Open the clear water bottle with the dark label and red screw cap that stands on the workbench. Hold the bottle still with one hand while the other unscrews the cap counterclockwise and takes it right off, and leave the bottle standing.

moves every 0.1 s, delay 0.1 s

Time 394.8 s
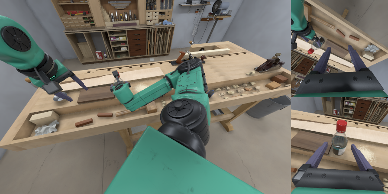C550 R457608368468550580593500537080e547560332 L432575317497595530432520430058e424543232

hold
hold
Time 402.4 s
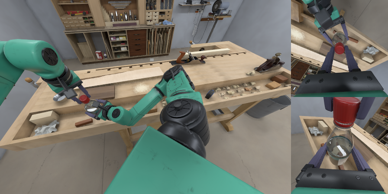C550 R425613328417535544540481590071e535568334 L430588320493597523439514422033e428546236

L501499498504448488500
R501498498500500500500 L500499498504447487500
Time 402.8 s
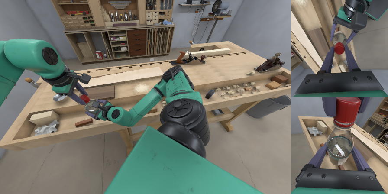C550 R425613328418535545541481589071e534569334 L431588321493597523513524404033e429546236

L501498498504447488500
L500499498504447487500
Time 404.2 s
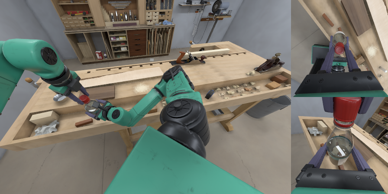C550 R425614328418534545541481589072e534569334 L431587320494597523517478596033e429549237

L501499498504447488500e502505503
L500499498504447488500
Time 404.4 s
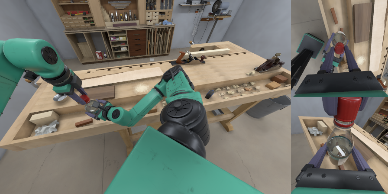C550 R425614328418535545541482589072e534569334 L431587320493597523477476594033e429549237

L500499497504448488500
R500498498 L500499497503455489500
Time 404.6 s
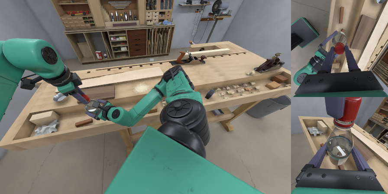C550 R425614328418535545541482589072e534569334 L431587320493597523441477577033e429551237

L501498497502466492500
L501495497501481496500
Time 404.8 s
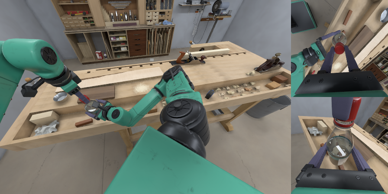C550 R425614328418535545541481589072e534569334 L430587320493597523418481555033e429551237

L502492497
L502494497
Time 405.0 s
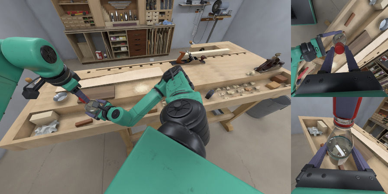C550 R425614328418535545541481589072e534569334 L431586320493597523413483546033e429551238

L501497497
hold
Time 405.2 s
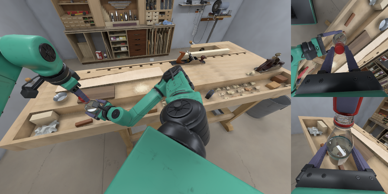C550 R425613328418535545541482589072e534569334 L431585320493597523413483546033e429550238

hold
L501491496
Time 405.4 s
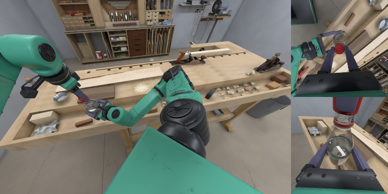C550 R425614328418535545541481589072e534569334 L431585320493597523413483546033e429550238

R501498499 L502483494500501500500
R504497504500502501500 L502485495500508502500
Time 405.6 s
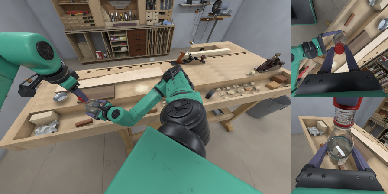C550 R425614328418535545541481589072e534569334 L431583319493597523413483546033e429550238

R507497510499505501500 L501492497501518504500
R511497520497508501500 L500498500501528507500
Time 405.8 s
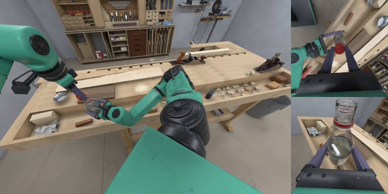C550 R426613330418535546543482589072e535568334 L431581319493597523417481553033e429548237

R514497530496512501500 L499502502500535510500
R519497540495516502500 L499506503500541512500
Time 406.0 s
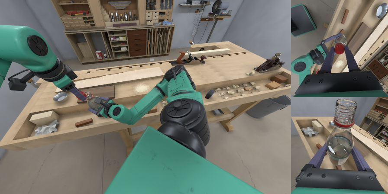C550 R428613335422536551549485586072e536568334 L431581320493596525433477570033e428548237

R524496548494518502500 L498510504500545513500
R526496550494519502500 L497514505500547514500
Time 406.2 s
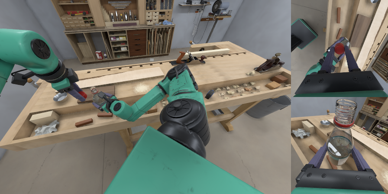C550 R432613345428537559560489580072e539566333 L430582321492596528461472588033e428549236

R526497550494520501500 L498518505500548515500
R526500550494521501500 L498521505500547516500
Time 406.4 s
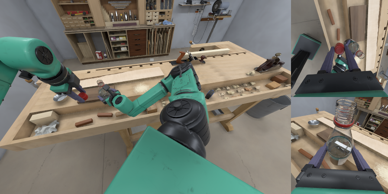C550 R438613356437540567571494571072e542564333 L429586322492595530497470595033e427550235

R525502549494520500500 L497525506500547517500
R525506548495519500500 L497529506500547517500
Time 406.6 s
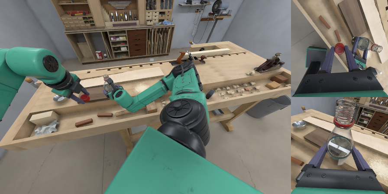C550 R443613368448543574581497559072e543563333 L429591324492594532533472590033e426552235

R525510545495518499500 L498532505500546517500e498519497
R520516535496514499500 L498535504500546518500e498520496
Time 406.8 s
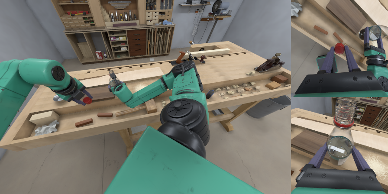C550 R448616378458546578588499547072e543563333 L428598326492593535565479573033e425555234

R514518523498509500500 L498539503500544518500e499520496
R508517510499504500500 L499546503500533514500
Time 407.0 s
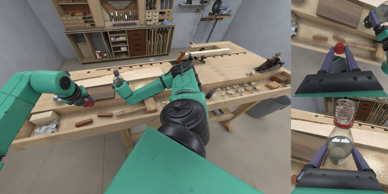C550 R452620386466549580592500539072e541563333 L428606327491592537588490546033e425559233

R504512503 L499552502500520509500
R502507499500501500500 L500554501500509504500
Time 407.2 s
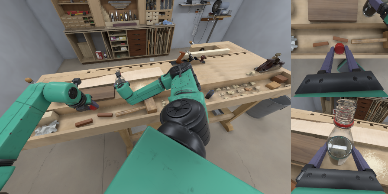C550 R454624388468550581593500537072e540564333 L427617328491592539596498527033e425564232

R501503498 L500556500
R500500498 L500557499501500500500
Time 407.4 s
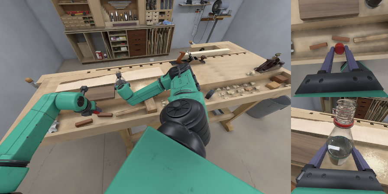C550 R454625388469550581593500536072e540565333 L427630329491592539598500522033e427569232

L500555499
L500547499
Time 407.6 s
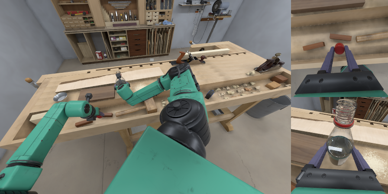C550 R454625388469550581593500536072e539565333 L427642329491592539598500522033e430574233

L500537498
L500525498
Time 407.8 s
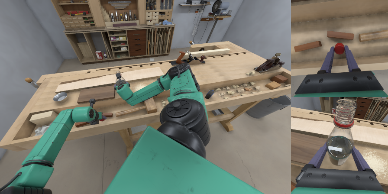C550 R454625388469550581593500536071e539565333 L427652329491592539598500522033e434578235

L500516498
L501509498
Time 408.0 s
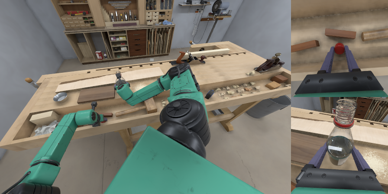C550 R454625388469550581593500536071e539565333 L427657329491591539598500522033e437580236

L501504498
hold
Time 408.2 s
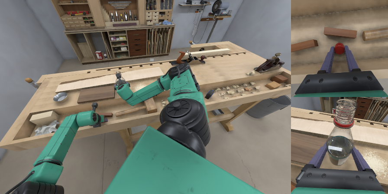C550 R454625388469549581593500536071e539565334 L427659329491591540598500522033e438581237

hold
R500500499500500500510 L500501498500500500517
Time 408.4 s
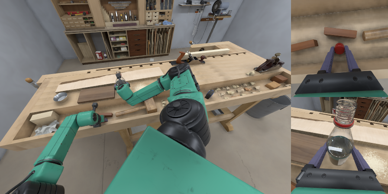C550 R454625389469549581593500536071e539566334 L427659329491591540598500522033e438581237

hold
hold
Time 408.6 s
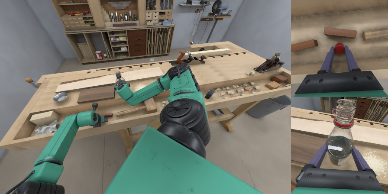C550 R453625389469549581593500536071e539566334 L427659329491591540598500522033e438581237

hold
L501498499
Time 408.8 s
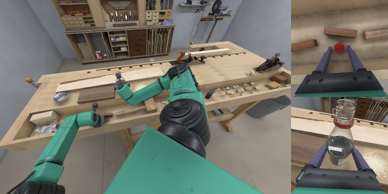C550 R454625388469550581593500536071e539566334 L427660329491591540598500522050e439581237

hold
hold
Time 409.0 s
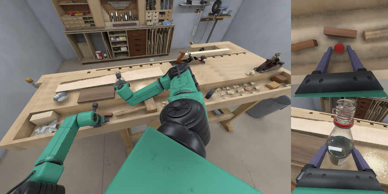C550 R454625388469550581593500536078e539566334 L427660329491591540598500522050e439581237

hold
R501497498500500500500 L500497498
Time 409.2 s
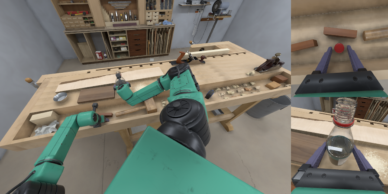C550 R454626388469550581593500536080e539566333 L427660329491591540598500522050e439581237

R503493493 L500491498
R505487488 L501482498
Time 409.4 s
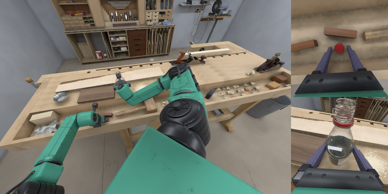C550 R454625388469550581593500536080e539565333 L427659329491591540598500522050e438581236

R508480482 L501472497501500500500
R509474476 L501465496503500501500
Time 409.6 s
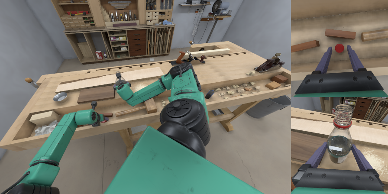C550 R455622385469550581593500536080e541564333 L427655329491591540598500522050e436580236

R510470472 L500458496509500502500
R511467469 L500453496516500503500
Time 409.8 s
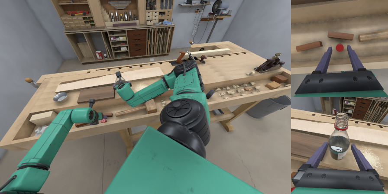C550 R457616380469550581593500536080e544562332 L427646329490590543598501522050e431578233

R512466468 L501452494520500504500e471498464
R512467469 L503454492521500504500
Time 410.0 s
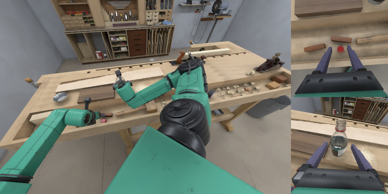C550 R460610373469550581593500536080e548559331 L427636328487583555598501522050e424576226

R510473475 L504464492517500504500
R507481483 L504475494512501503500
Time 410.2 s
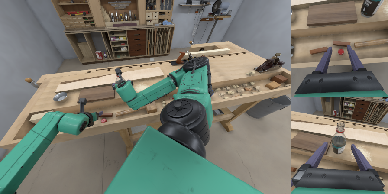C550 R462603367468550581593500536080e551557331 L427627326484573566597500523050e419576218

R504490492 L502487497507501501500
hold
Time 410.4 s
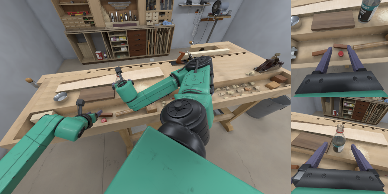C550 R463599365469550581593500536080e552556330 L428622326484568572598501522050e416576214

R500499499
hold
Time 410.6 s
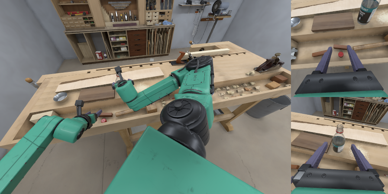C550 R463599365469550581593500536080e553555329 L428622325484567573598500522050e416576213

hold
hold
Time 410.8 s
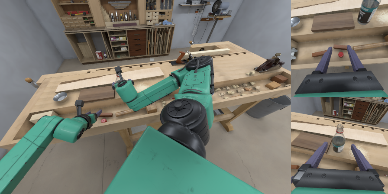C550 R463599364469550581593500536080e553556329 L428622325484567572598500522050e416576213

R501498498
R501498498
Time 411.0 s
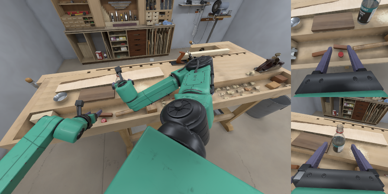C550 R463599364469550581593500536080e553556330 L428622325484567572598500522050e416576213

hold
hold
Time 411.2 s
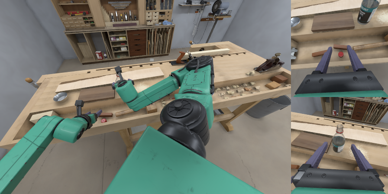C550 R463599364469550581593500536080e553555329 L428622325484567572598500522050e416576213

R500499498
hold
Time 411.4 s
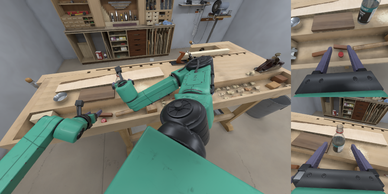C550 R463599364469550581593500536080e553555329 L428622325484567572598500522050e416576213

hold
hold
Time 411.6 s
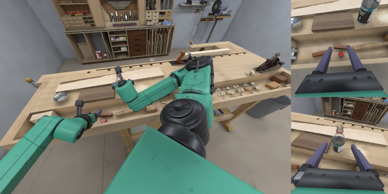C550 R463599364469550581593500536080e553556329 L428622325484567572598500522050e416576213

hold
hold
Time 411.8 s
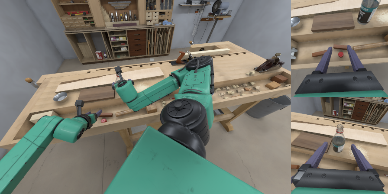C550 R463599364469550581593500536080e553556329 L428622325484567572598500522050e416576213

done
